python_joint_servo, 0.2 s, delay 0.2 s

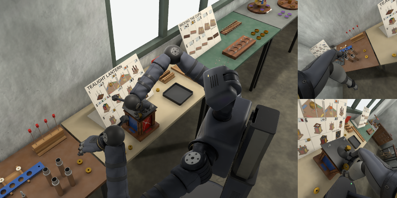R joints 118 3 -115 93 110 -104 165, 464 -45 190, -1 0 -100, 6 -100 0, 20, tips 15 28 124, 24 62 125, 6 64 125, -10 41 66, -21 39 60. L joints 67 63 -18 119 76 -113 38, 443 343 347, 0 0 -100, -100 0 0, 96, tips 15 12 123, 21 -106 124, 4 -106 125, -13 -107 122, -28 -104 102. Torso joints 607. Base. Camera -26 826 1287, 32 -64 -70, -90 -45 0
right.servo_j([2.055, 0.050, -2.008, 1.623, 1.913, -1.808, 2.880])
right.gripper.move(0.020)
right.move_thumb(0.015, 0.028, 0.124)
right.move_index(0.024, 0.062, 0.125)
right.move_middle(0.006, 0.064, 0.125)
right.move_ring(-0.010, 0.041, 0.066)
right.move_little(-0.021, 0.039, 0.060)
left.servo_j([1.165, 1.107, -0.311, 2.085, 1.327, -1.978, 0.655])
left.gripper.move(0.096)
left.move_thumb(0.015, 0.012, 0.123)
left.move_index(0.021, -0.106, 0.124)
left.move_middle(0.004, -0.106, 0.125)
left.move_ring(-0.013, -0.107, 0.122)
left.move_little(-0.028, -0.104, 0.102)
torso.move(0.607)
base.move(0.000, 0.000, 0.000)

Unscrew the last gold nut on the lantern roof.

right.servo_j([2.075, 0.075, -2.000, 1.714, 1.813, -1.758, 2.758])
right.gripper.move(0.005)
right.move_thumb(0.015, 0.033, 0.123)
right.move_index(0.023, 0.060, 0.125)
right.move_middle(0.006, 0.061, 0.124)
right.move_ring(-0.010, 0.041, 0.065)
right.move_little(-0.021, 0.039, 0.059)
left.servo_j([1.163, 1.108, -0.310, 2.085, 1.327, -1.977, 0.655])
